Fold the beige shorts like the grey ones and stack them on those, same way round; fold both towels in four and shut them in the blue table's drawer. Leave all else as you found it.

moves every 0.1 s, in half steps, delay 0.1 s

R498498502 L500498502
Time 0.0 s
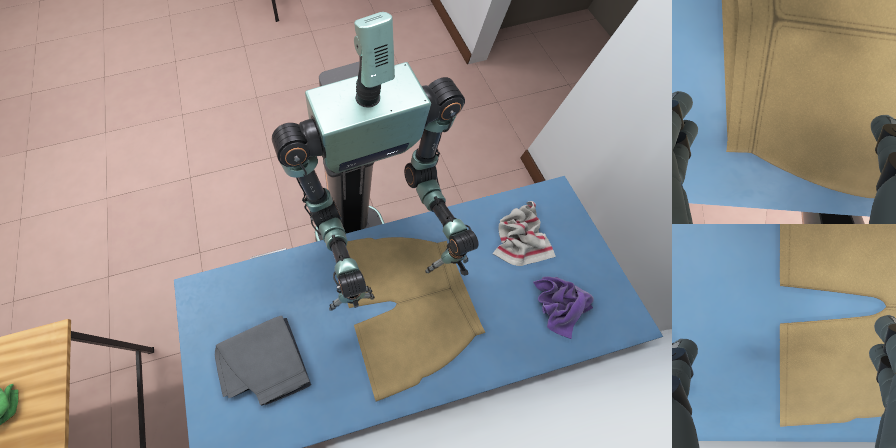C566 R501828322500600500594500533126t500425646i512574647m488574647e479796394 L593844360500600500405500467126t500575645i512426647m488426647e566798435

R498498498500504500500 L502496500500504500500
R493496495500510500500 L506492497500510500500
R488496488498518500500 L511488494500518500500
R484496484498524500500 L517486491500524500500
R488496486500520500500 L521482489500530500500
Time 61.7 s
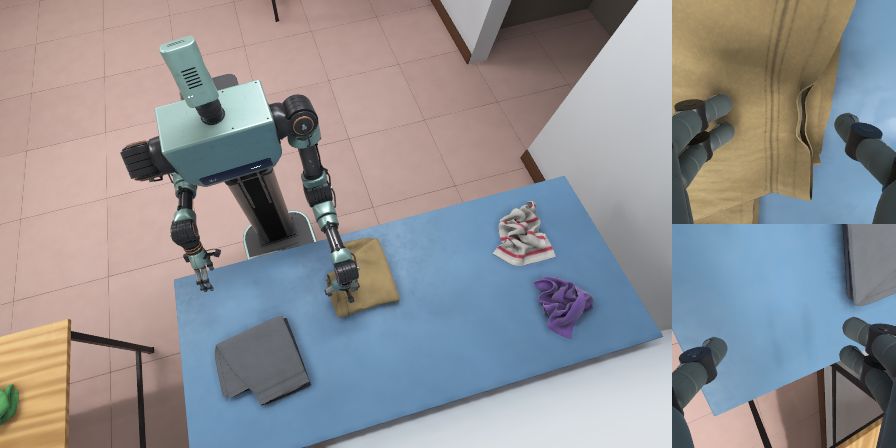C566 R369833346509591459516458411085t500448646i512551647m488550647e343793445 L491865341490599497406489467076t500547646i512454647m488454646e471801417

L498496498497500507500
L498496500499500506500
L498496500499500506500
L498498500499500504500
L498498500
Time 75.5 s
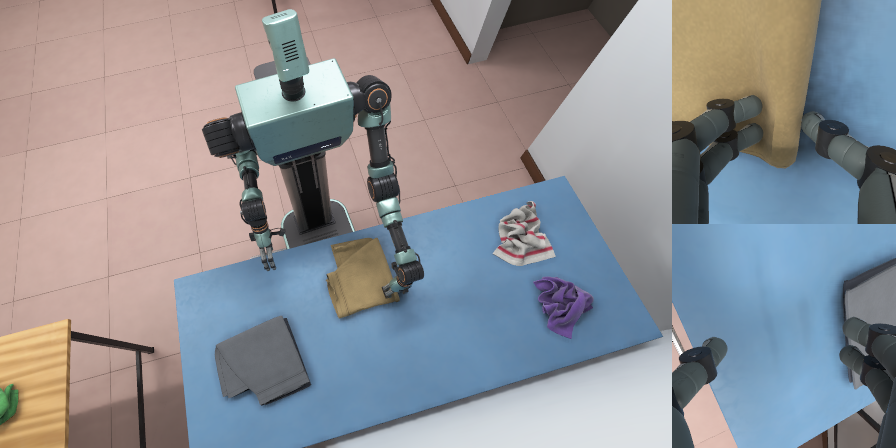C566 R425833365509591459516458411085t500448646i512551647m488550647e399793465 L544870341486599495595514529026t500520646i512477646m488478646e530791416

L496504501t500495500i500504501m500504501
L494504501t500494500i500504501m500504501
L494504501t500494499i500504500m500505500
L494506503t500499499i500505500m500506500
L492506503i500506500m500507499
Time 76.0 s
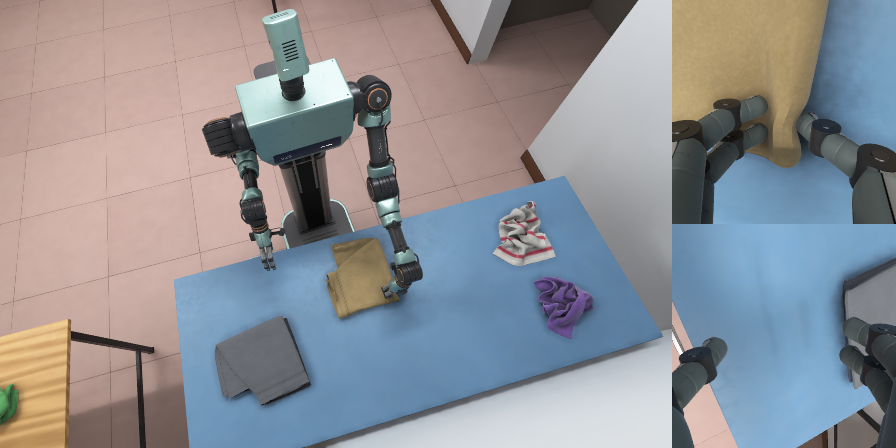C566 R425833365509591459516458411085t500448646i512551647m488550647e399793465 L544870340487599495595514529019t500517646i512480647m488481647e530790416

L492506501
L492506501i500506499m500507499
L492506501t500498499i500506499
L492506503i500506500m500506500
Lt500498499m500506500
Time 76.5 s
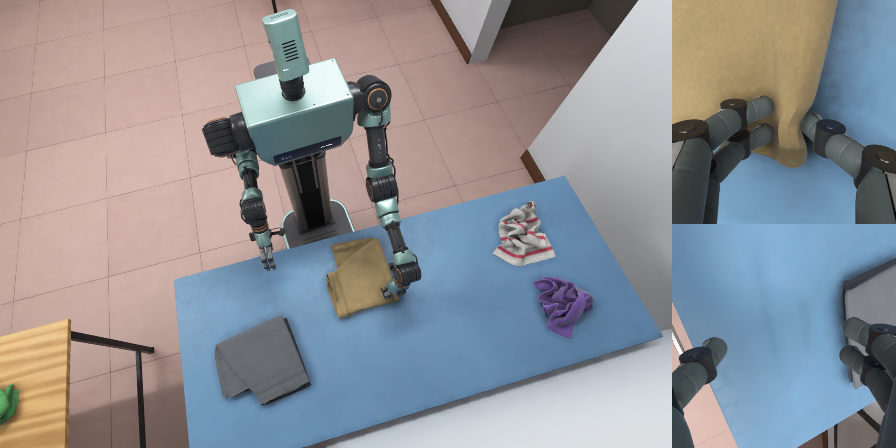C566 R425833365509591459516458411085t500448646i512551647m488550647e399793465 L542870340487599495595514529018t500520646i512485647m488486647e529790416

Lt500498499i500506499m500506499
L497508505i500507499m500507499
Lt500498499i500504499m500503499
L499508504t500487496i500508497m500510496
Lt500476490i500516492m500517491
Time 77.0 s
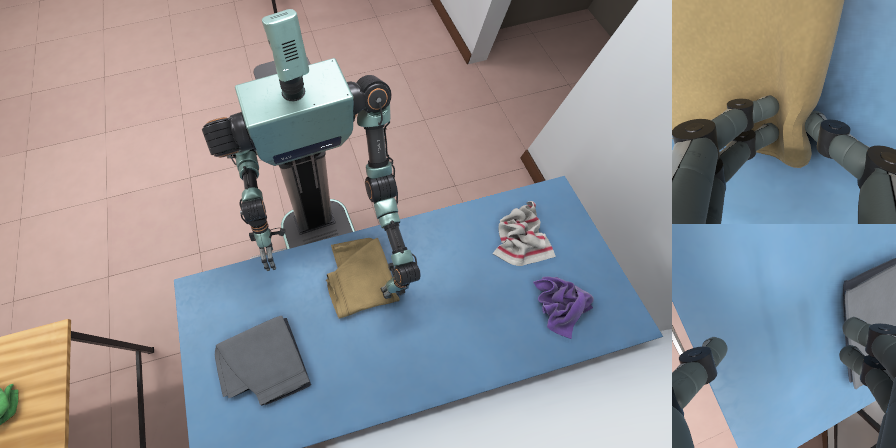C566 R425833365509591459516458411085t500448646i512551647m488550647e399793465 L542870339487599495595514529018t500524646i512488647m488489648e528790416

Lt500469485i500522489m500523488
Lt500476488
Lm500520490
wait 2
L503502506
L505494507502496500500
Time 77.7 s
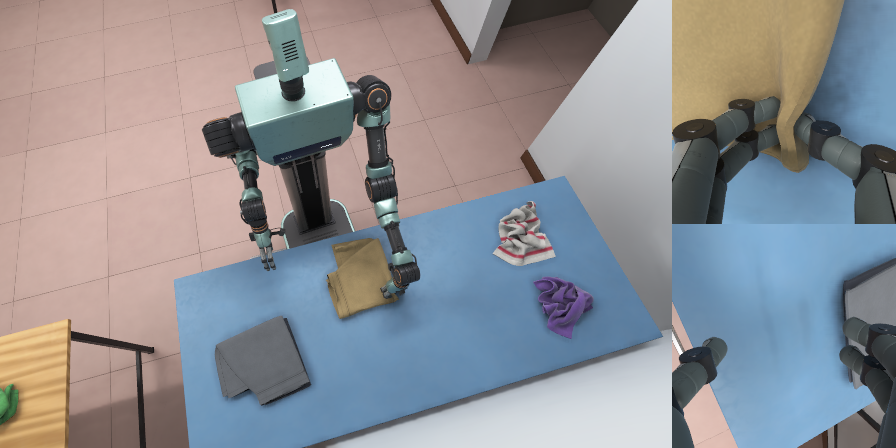C566 R425833365509591459516458411085t500448646i512551647m488550647e399793465 L541870339487599495595514529006t500514643i512490646m488492646e528790416

L509488509500494500500
L514482510500492498500
L518486512500490498500m500520490
L522490511500486500500
L528496514500486500500
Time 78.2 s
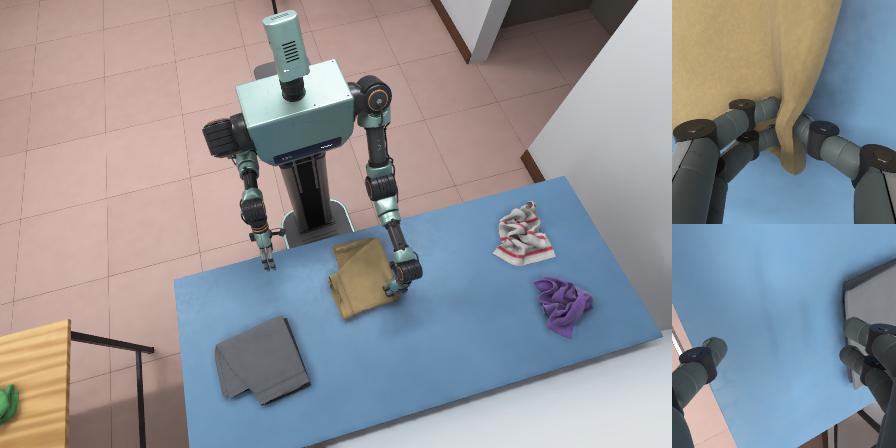C566 R425833365509591459516458411085t500448646i512551647m488550647e399793465 L544867341487599494593514534004t500513643i512490646m488493646e529792418

L533496515500488500500t500479489
L535496517500488500500
L535496517500486500500
L535498519500486500500
L535498521500486500500
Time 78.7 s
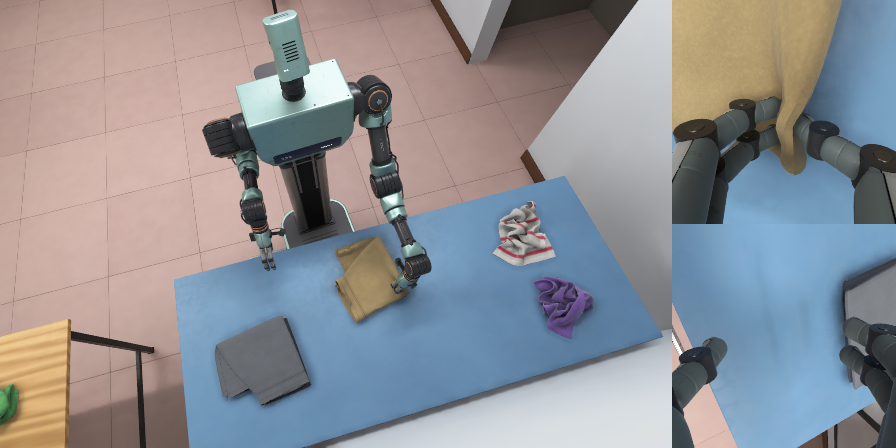C566 R425833365509591459516458411085t500448646i512551647m488550647e399793465 L553867345488599493587514546004t500513643i512491646m488493646e534794423

L533498519500488498500
L531498518500486498500
L529498518500486500500
L529498520500486500500
L531498522502484500500
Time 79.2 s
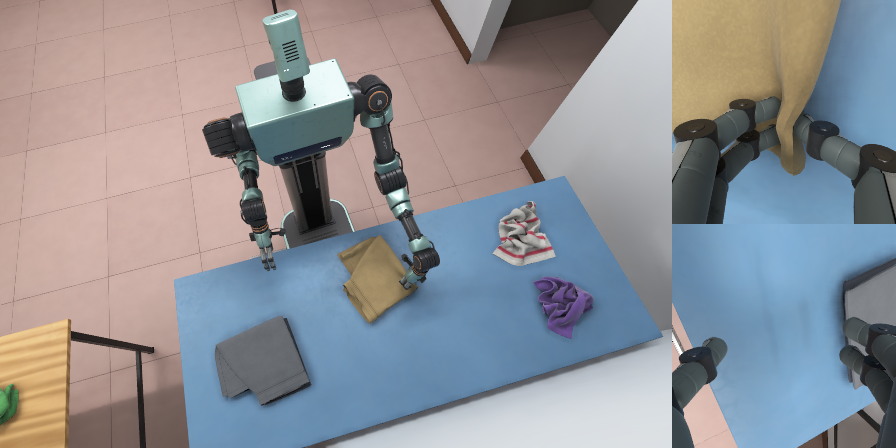C566 R425833365509591459516458411085t500448646i512551647m488550647e399793465 L560867349489599491582514556004t500513643i512491646m488493646e538795427

L529498520500484500500
L529498520500486500500
L523498521500488500500
L521498517500490500500
L514498512500492500500
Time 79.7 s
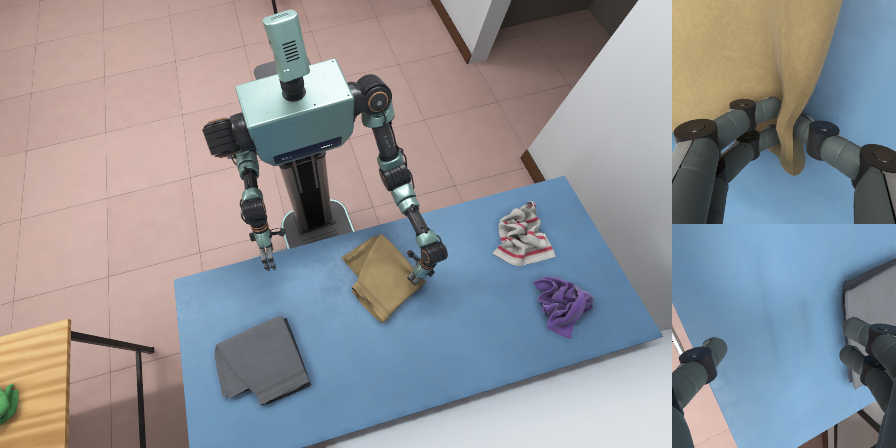C566 R425833365509591459516458411085t500448646i512551647m488550647e399793465 L568867354490599490574514566004t500513643i512491646m488493646e542796432

L509498507500494500500
hold
L500498502
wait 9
L505498505500496500500
L512498510500492500500
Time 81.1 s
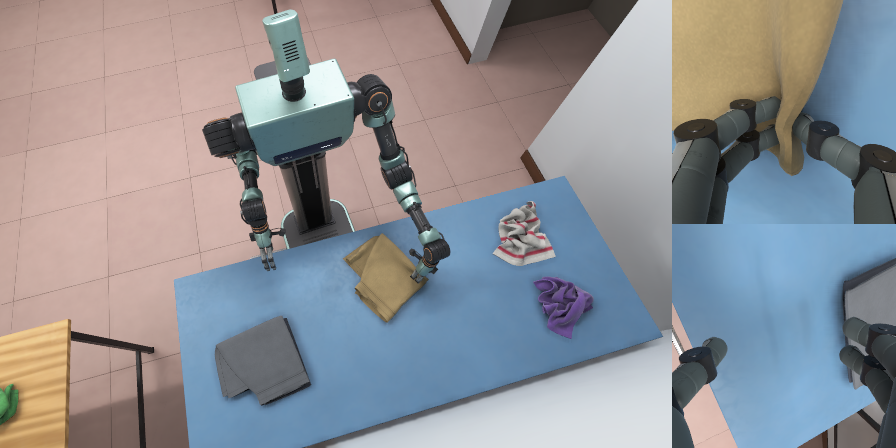C566 R425833365509591459516458411085t500448646i512551647m488550647e399793465 L570867355490599490571514569004t500513643i512491646m488493646e544796433

L518498516500486500500
L523498519500482500500
L527498522500480498500
L527498522500480498500
L526498523500478500500
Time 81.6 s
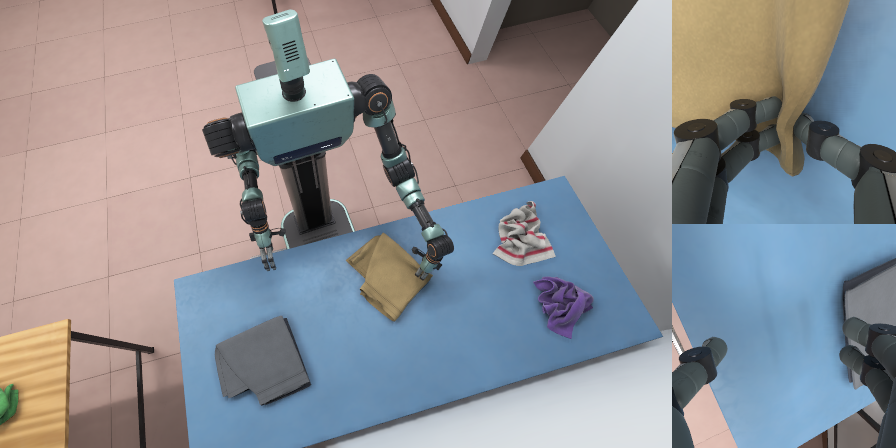C566 R425833365509591459516458411085t500448646i512551647m488550647e399793465 L576867360492599488561514578004t500513643i512491646m488493646e547796438

L526498523500478500500
L524498525500478500500
L522498525500478500500
L522498525500478500500
L522496523500478500500
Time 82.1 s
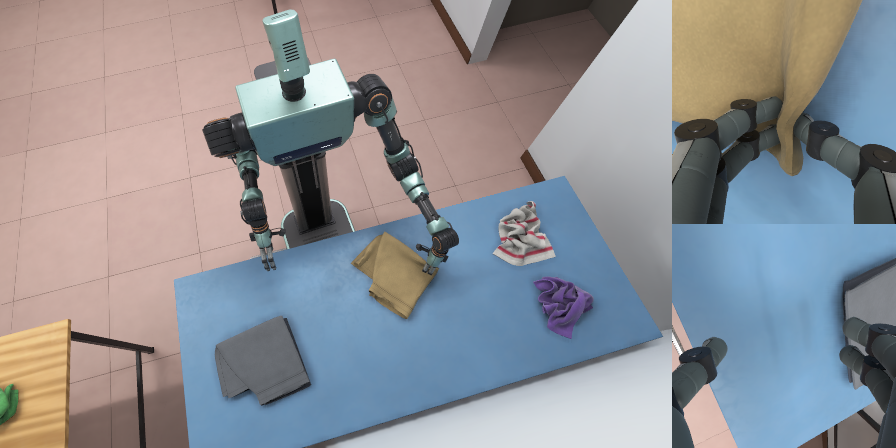C566 R425833365509591459516458411085t500448646i512551647m488550647e399793465 L581867365494599487546514587004t500513643i512491646m488493646e550796443

L520498525500478500500
L518498526500478500500
L518498526500478500500
L516498526500478500500
L516498528502478500500
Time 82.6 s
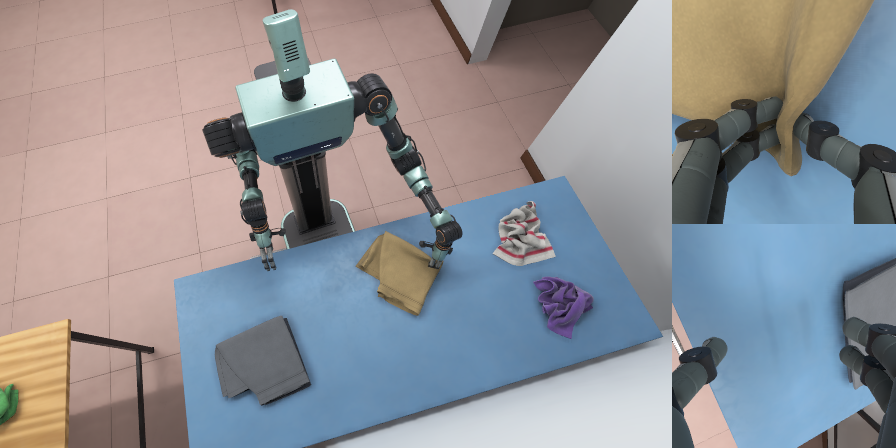C566 R425833365509591459516458411085t500448646i512551647m488550647e399793465 L587867371497599486527514595003t500513643i512492646m488493646e554796450

L512498529502478500500
L514496526500478500500
L512498527500478500500
L510498527500478500500
L508498529500478500500
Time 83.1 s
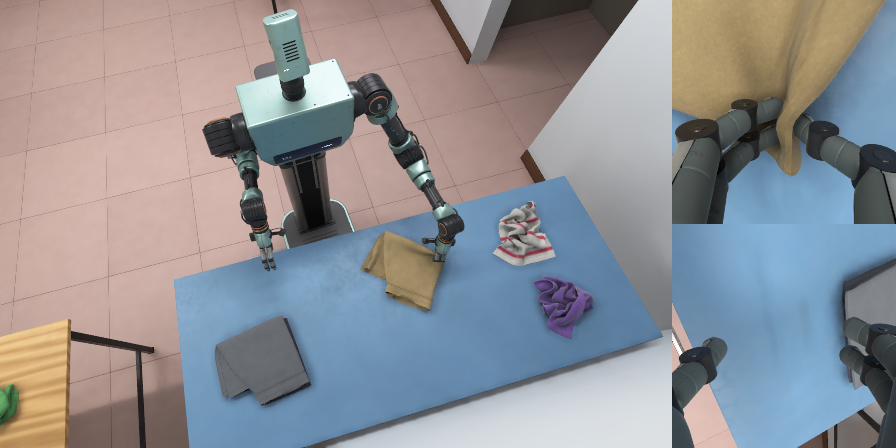C566 R425833365509591459516458411085t500448646i512551647m488550647e399793465 L591867378499599486508514599003t500513643i512492646m488493646e556796457

L508498529500478500500
L508498529500478500500
L506498527500478500500
L504498530500478500500
L504498530500478500500
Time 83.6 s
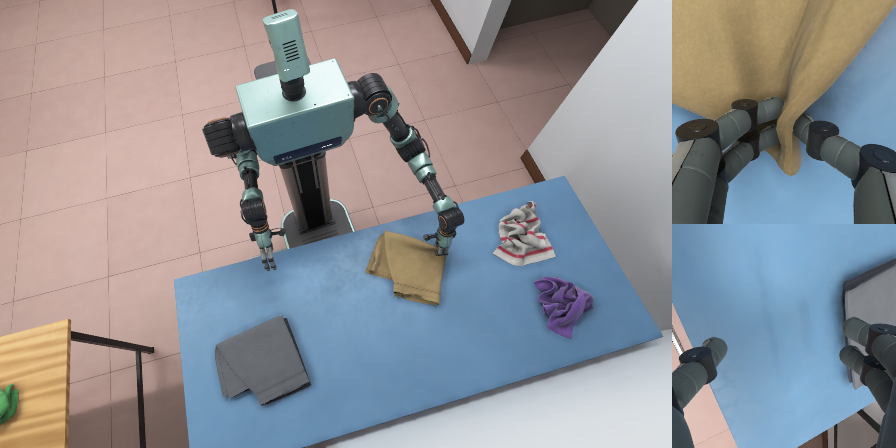C566 R425833365509591459516458411085t500448646i512551647m488550647e399793465 L593867384501599486491514599003t500513643i512492645m488493646e558795463

L504498530500478500500
L502498530500480500500
L502498526500482498500
L499498522500484500500
L500496516500488500500
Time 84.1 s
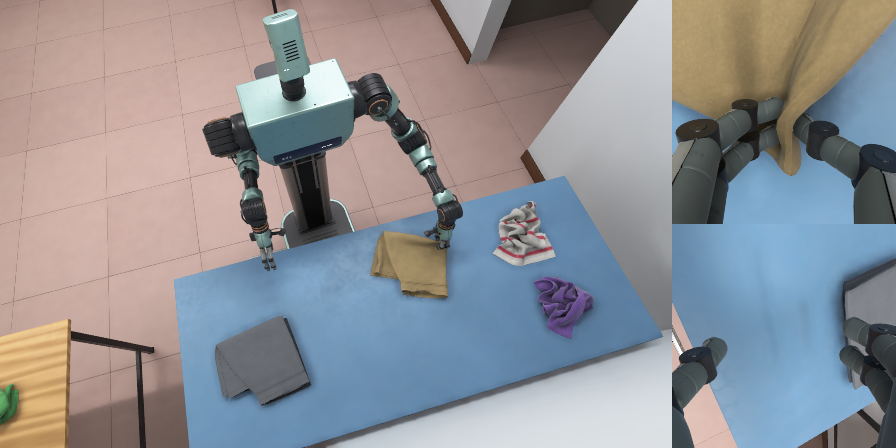C566 R425833365509591459516458411085t500448646i512551647m488550647e399793465 L594867392504599487473514595003t500513643i512492645m488493646e560793471

L499498510
hold
hold
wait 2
L498498502500498500500
hold
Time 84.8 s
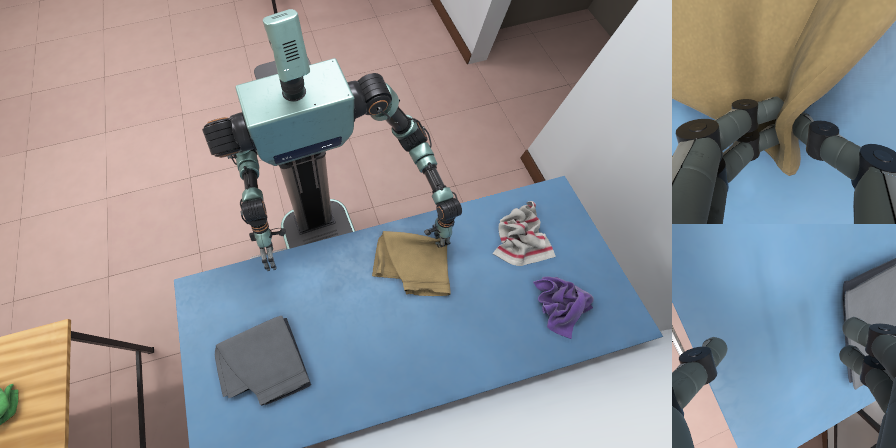C566 R425833365509591459516458411085t500448646i512551647m488550647e399793465 L594867394505599487468514594003t500513643i512492645m488493646e560793473

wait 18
Lt500479489
hold
hold
hold
hold
hold
hold
hold
hold
R505500489502500500500t500505500i500495500m500495500 L498498500500502500500
R512502474504498499500t500512500i500488500m500488500 L498498500500504502500
R520506459506498499500i500488500m500488500 L500498500499504504500
R527508448508496499500t500508500i500488500m500488500 L500498500499506506500
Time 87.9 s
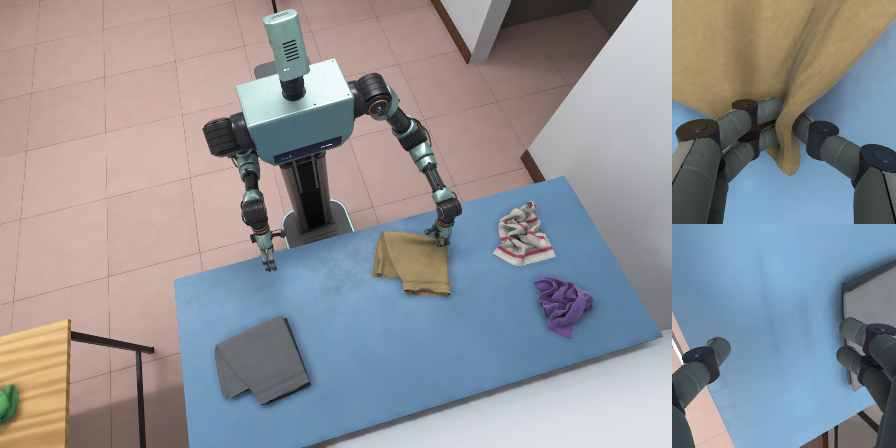C566 R427833363510591460516459410076t500453646i512546647m488546647e400795461 L594867394504599487469514594003t500513643i512492645m488493646e560793473

R530510439510496499500t500504500i500495500m500495500 L500498502499508506500
R531510435510496499500t500503500i500495500m500495500 L500496502499508506500
R533508433510496497500t500504500i500495500m500495500 L500496502499508508500
R535508434510496497500t500505500m500496500 L498496500499508508500
R533508435510496499500t500505500 L498498500499508508500
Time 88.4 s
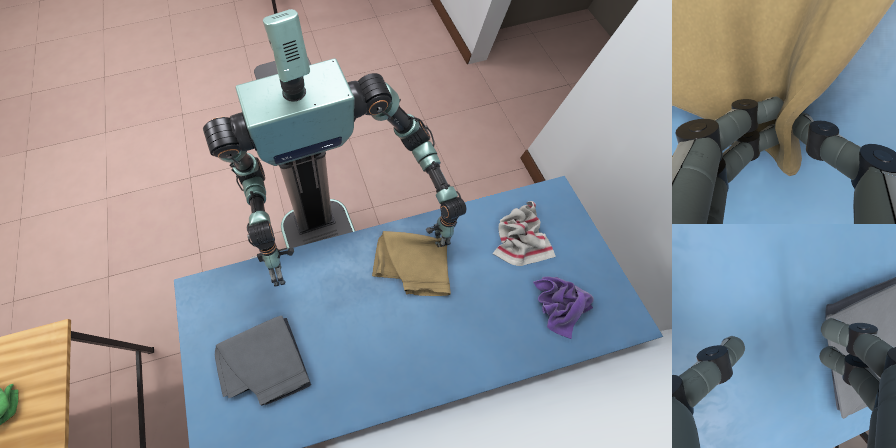C566 R436836346512594469519467408053t500463646i512533647m488533647e407804434 L594867394496599485475513596003t500513643i512492645m488493646e563791472

R533510435510494499500t500506498i500495499m500495499 L498498502499510506500
R533510433510494497500t500501500i500499500m500499500 L500498502499510506500
R533510433510496497500t500501500i500501500 L500498502499508508500
R533508435510496497500t500499500 L500498502497508508500
R535508434510496499500i500501500m500501500 L498496502497510508500i500519490
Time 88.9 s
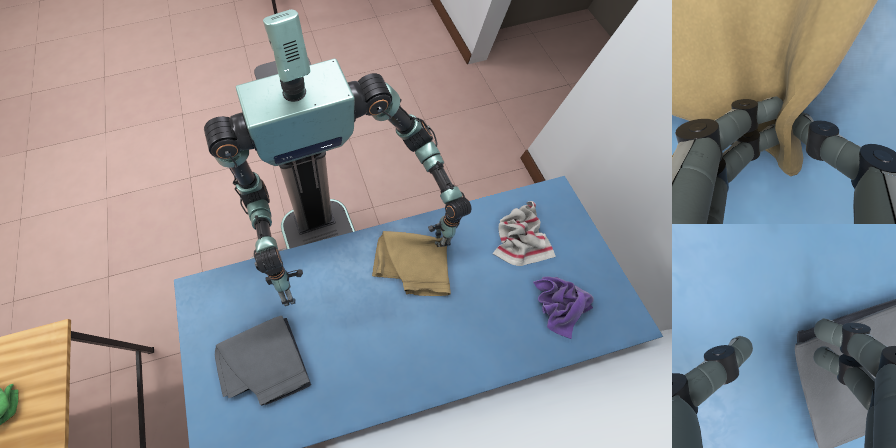C566 R445839328515597478523475406046t500467646i512531646m488531647e413804411 L594867394488598485482513598003t500513643i512492646m488493646e565790471

R533508435510496499500 L498498502499510506500
R533508435510496497500 L498498500499508506500
R531508437510496497500 L498498500499508508500
R528508443508496499500 L500496500499508506500
R522506454506496499500 L498496502499506504500
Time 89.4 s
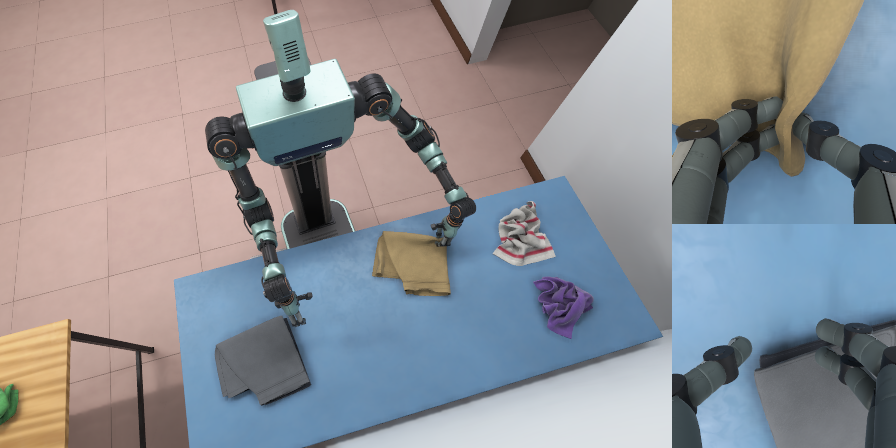C566 R454841313517598487525483405047t500467645i512531646m488531647e418799395 L594867394482597485489513598003t500513643i512492646m488493646e566789469

R517502467504498497500 L499498504499504504500
R508500485
hold
R496498503500500500500
hold
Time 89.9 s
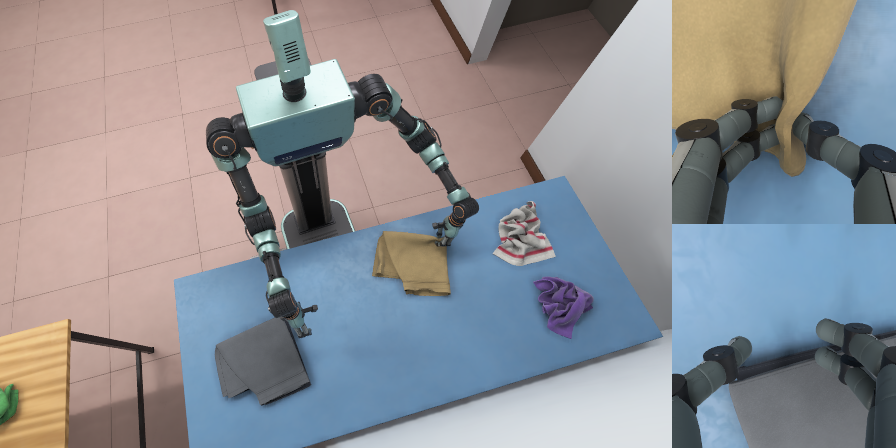C566 R458843306518598491527487405047t500467645i512531646m488531647e421795386 L594867394478596484491514599003t500513643i512492646m488493646e567789468

R498498500
L498498500
hold
L496496501
L496496501 B499501500
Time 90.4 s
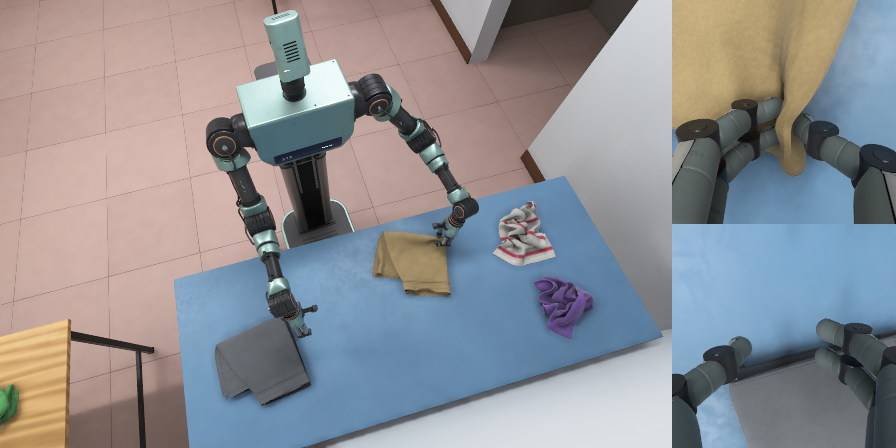C566 R458843306517598491527487405047t500467645i512531646m488531647e421794386 L594867394478596484491514599003t500513643i512492646m488493646e567789468

L496498501 B499502499
L496498499 B499502499
L496498499 B499503499
B498503499
L494496499 B498503499
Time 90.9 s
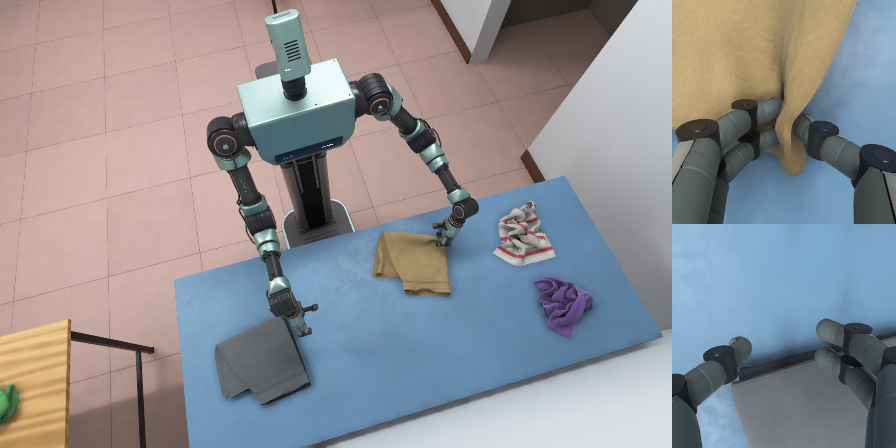C566 R458843307517598491527487405047t500467645i512531646m488531647e422794386 L594867394478596485491514599003t500513643i512492646m488493646e567789469

L493496497 B498503499
L492498497 B498504499
L492498497 B498505498
L492498497 B497505498
L493498497 B497506498
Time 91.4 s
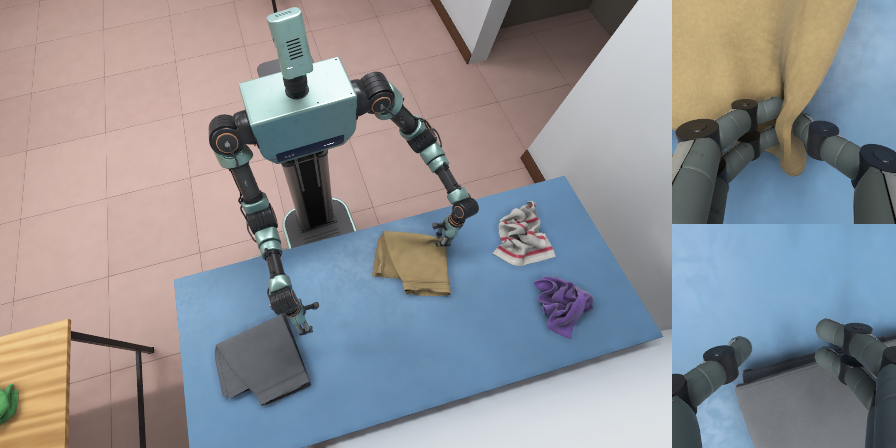C566 R459843308517598491526487404047t500467645i512531646m488531647e423794388 L594867393478596485492514599003t500513643i512492646m488493646e568790469

L491496495500498500500 B497506498
L491496495 B497506498
L491498495 B496506498
L489498495 B496507498
L487496494 B496508497
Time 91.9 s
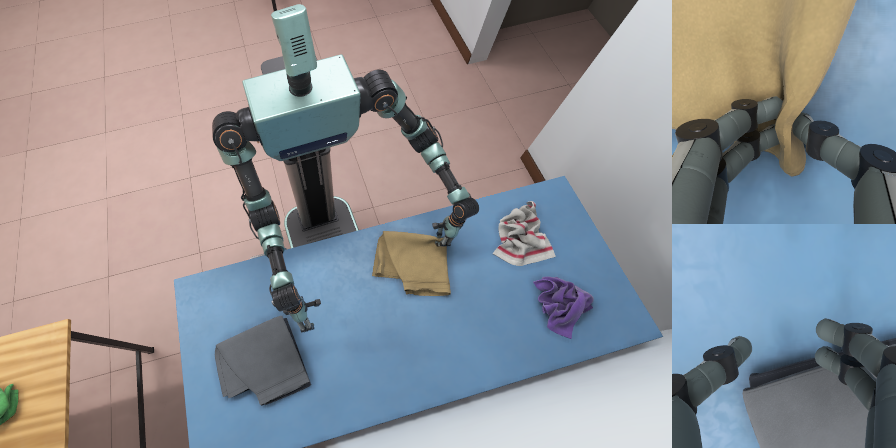C566 R460843311517598491525487404047t500467645i512531646m488531647e425794391 L594867394478596485492514599003t500513643i512492646m488493646e569790470

L489496495500498500500 B496508497
L489498494 B495508497
L489498494 B495508497
L487496494 B495509497
L487496494500498500500 B495510497
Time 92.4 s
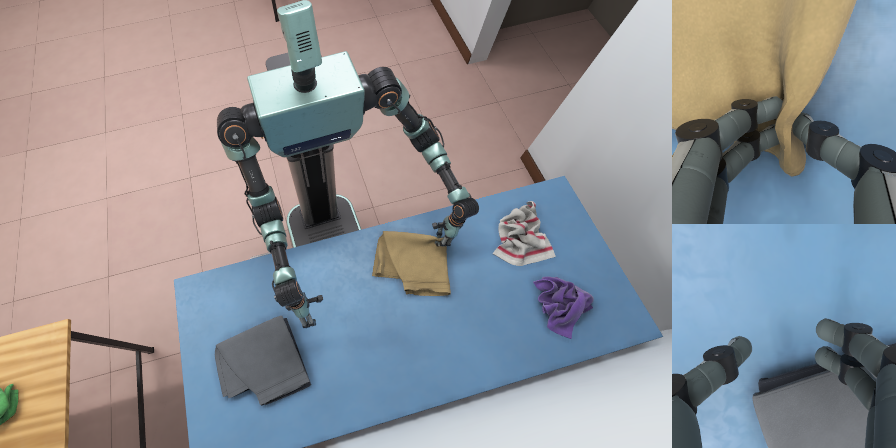C566 R462843315517598491524487404047t500467645i512531646m488531647e427794395 L594867394478596485492514599003t500513643i512492646m488493646e571792472

L487498492 B495510497
L487500492 B495510497
L487498492 B495510496
L485496492500498500500 B494511496
L484496490 B494511496
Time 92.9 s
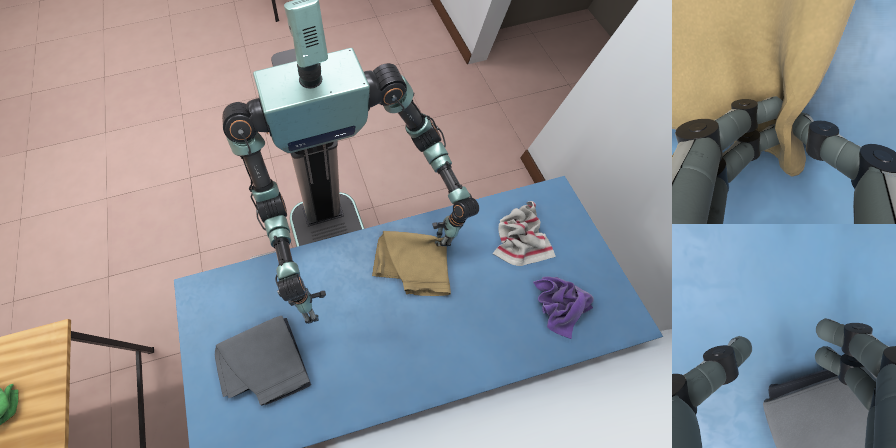C566 R464843319517598491523487404047t500467645i512531646m488531647e431794400 L594867394478596485492514599003t500513643i512492646m488493646e574793473

L484498490 B493512496
L487498492500498500500 B494512496
L484498490 B493512496
L484498490500498500500 B494512496
L482498488 B493513496
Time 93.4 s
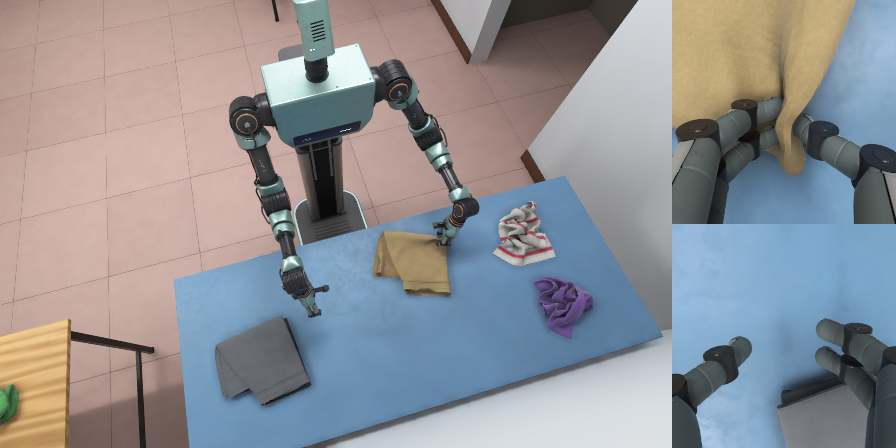C566 R467843324517598490522487403047t500467645i512531646m488531647e435794406 L595867394478596485492514599003t500513643i512492646m488493646e576795475

L482496490500498500500 B493513496
L482498490 B493513495
L482498488500498500500 B493513495
L482498488 B492514495
L482498488500498500500 B492514495
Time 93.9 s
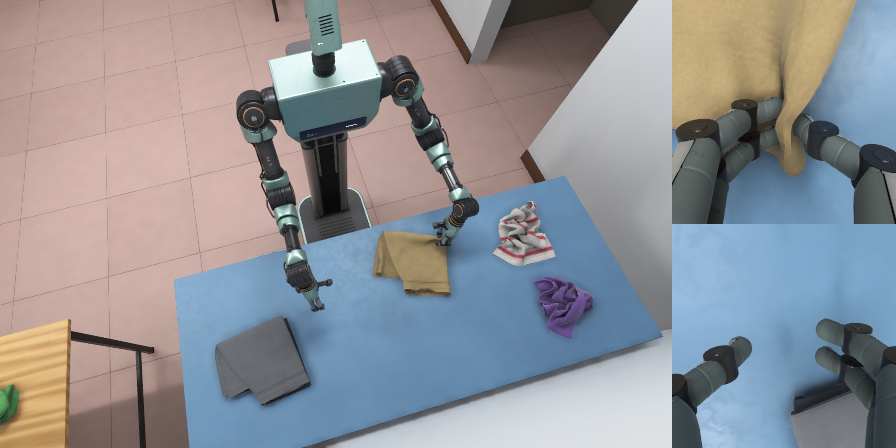C566 R470842329517598490520487403047t500467645i512531646m488531647e439794411 L595867394478596485492514599003t500513643i512492646m488493646e578796476

L482496488500498500500 B492514495
L482496488500498500500 B493514495
L482498486500498500500 B492515495
L480498487500498500500 B492515495
L482498488500498500500 B492515495
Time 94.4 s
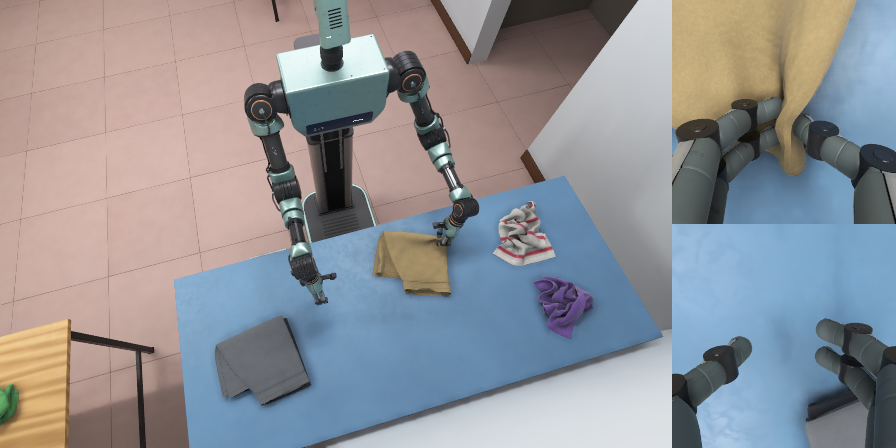C566 R473843335517598490518487403047t500467645i512531646m488531647e443794417 L595867394478596485492514599003t500513643i512492646m488493646e580798477

L480496489500498500500 B492515495
L480496487500498500500 B492515495
L482498486500498500500 B491515495
L480498487500498500500 B491516495
L480498487500498500500 B491517494
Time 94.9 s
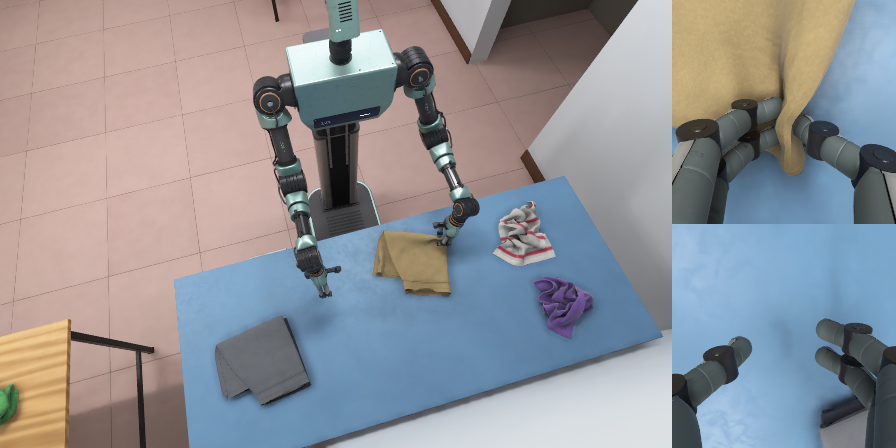C566 R477843342517598490516487402047t500467645i512531646m488531647e450795425 L595867394479596485492514599003t500513643i512492646m488493646e583799479

L480498489500498500500 B492516494
L480498489500498500500 B492516495
L480498485500498500500 B491516495
L480498485500498500500 B491516494
L480498487500498500500 B491516494
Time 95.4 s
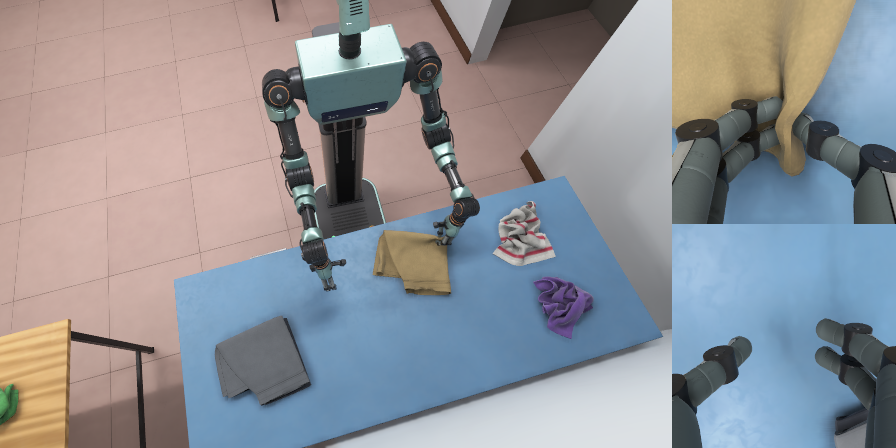C566 R482843348516598489515487402047t500467645i512531646m488531647e456795432 L595867394479596485492514599003t500513643i512492646m488493646e586800480

L478496489500498500500 B491517494
L480498487500498500500 B491516495
L480498485500498500500 B491517494
L480498485500498500500 B491517494
L480496485500496500500 B491517494
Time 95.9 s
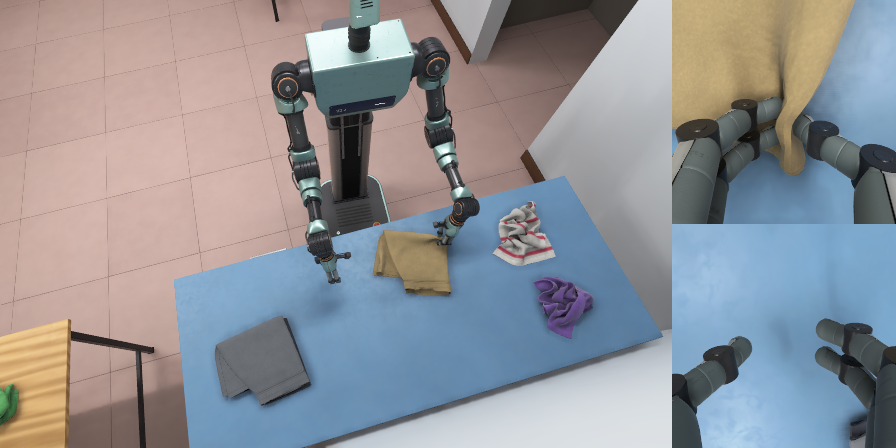C566 R486843355516598489513487402047t500467645i512531646m488531647e461795438 L595867395479597485492514599003t500513643i512492646m488493646e588800480

L480498487 B491516495
L478498487 B491516495
R498498502 L480496487500498500500 B491516494
L480496487 B492516494
L480498487500498500500 B491517494
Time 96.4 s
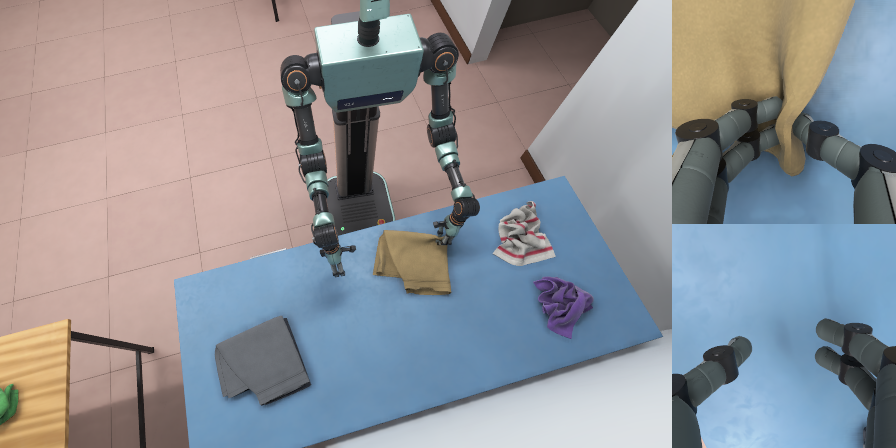C566 R490843361516598489511487401047t500467645i512531646m488531647e467795445 L595867395479597485492513599003t500513643i512492646m488493646e591800481

L480498487500498500500 B491517495
L480498487500498500500 B491517494
L480496487500498500500 B492517494
L482498486500498500500 B492516494
L480498487500498500500 B491516495
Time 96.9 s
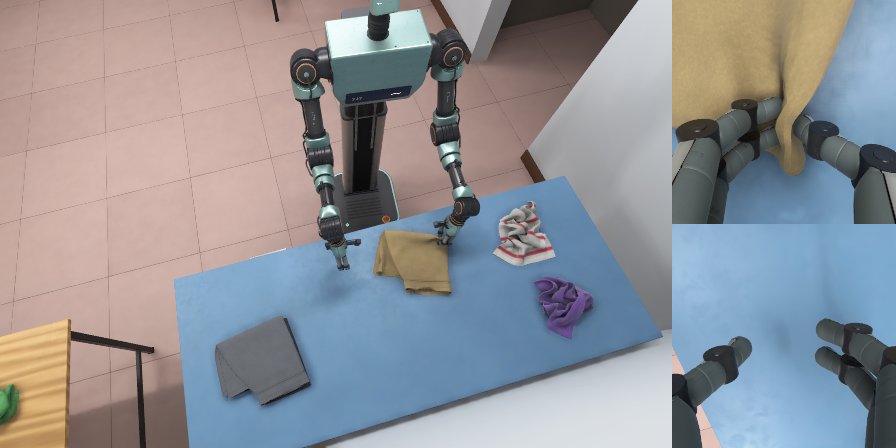C566 R495842367516598488509487401047t500467645i512531646m488531647e473795452 L596867395479597485492513599003t500513643i512492646m488493646e594800482

L480498487500498500500 B491516495
L480496487500498500500 B491515495
L482496488500496500500 B492515494
L482498488 B492515494
L482498486 B492516495
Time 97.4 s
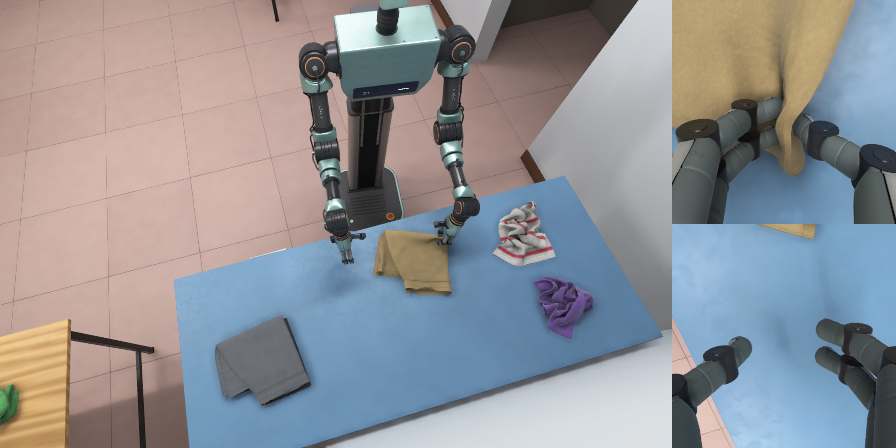C566 R499842373515598488507487401047t500467645i512531646m488531647e479795459 L596867395479597485491513599003t500513643i512492646m488493646e597799482

L482498486500498500500 B491516495
L482498488 B492515495
L482498490 B492515495
L482496488498498500500 B492515495
L482496486 B492515495
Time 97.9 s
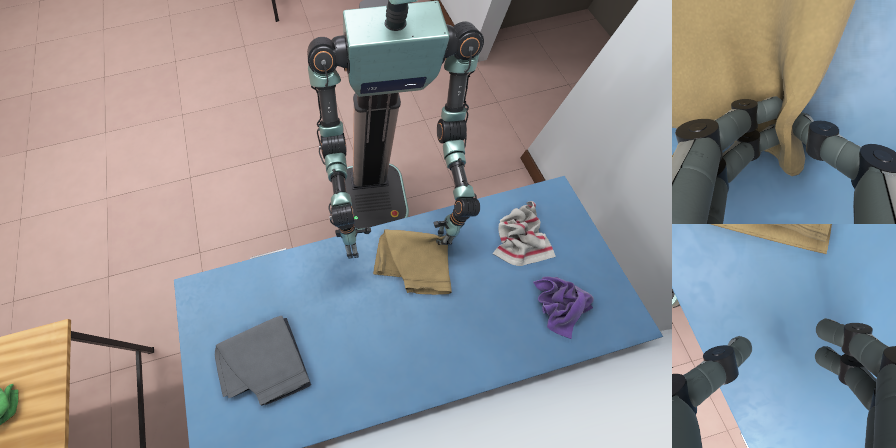C566 R504843380515598488505487401047t500467645i512531646m488531647e487795466 L596867395479597485492514599003t500513643i512492646m488493646e601797483

L484498488500498500500 B493514495
L484498490 B493514495
L482498488500498500500 B492513495
L482498490 B492513495
L484496490500498502500 B493513496
